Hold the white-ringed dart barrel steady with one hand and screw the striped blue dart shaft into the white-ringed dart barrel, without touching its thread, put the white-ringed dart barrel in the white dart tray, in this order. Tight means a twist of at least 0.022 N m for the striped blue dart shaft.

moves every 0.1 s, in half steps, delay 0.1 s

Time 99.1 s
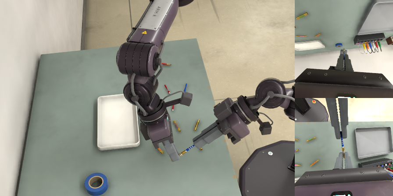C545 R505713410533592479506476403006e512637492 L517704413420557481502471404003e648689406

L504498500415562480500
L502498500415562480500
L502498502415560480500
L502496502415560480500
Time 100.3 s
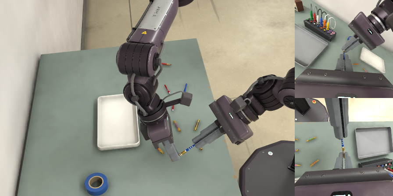C545 R505713410533592479506476403006e512637492 L517704413420557480458470585003e633640382

L504498500415562480500
L502498502413560480500
L502498502413560480500
L502498502415562480500e470438535
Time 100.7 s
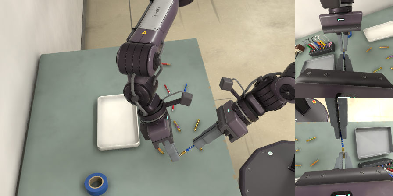C545 R505713410533592479506476403006e512637492 L517704413420557480510544589003e625622387

L504498500415562480500e481466523
L504498500415560480500e490490510
L504498500415560480500e492494508
L502498500413562480500e481472527
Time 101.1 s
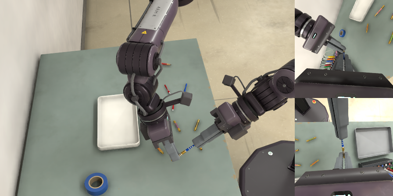C545 R505713410533592479506476403006e512637492 L517704413420557480550581530003e621613392

L502498502415562480500
L502498504419558480500
L502498502427550483510
L504498500457530490509
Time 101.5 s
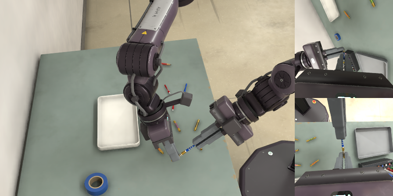C545 R505713410533592479506476403006e512637492 L517704413420557481559570461003e615604402

L504498498486510497500
hold
L504498500
hold
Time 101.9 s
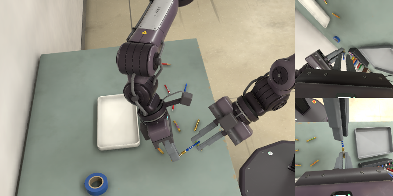C545 R505713410533592479506476403006e512637492 L517704413420557481553552433013e612600407

hold
Le492498510
Le485490527
L502498500504498500500e485490529
